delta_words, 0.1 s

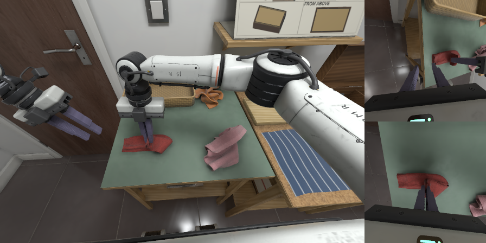R -122 426 275, -2 99 -14, 100 2 0, 5. L -308 383 270, 42 91 3, 89 -42 17, 45. Base. Head -5 50. Camera 1273, 0 77 64, 100 0 0

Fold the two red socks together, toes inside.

R left 9 down 13 away 2 ccw 4 open 13 L right 0 tipaway 0 B500500500
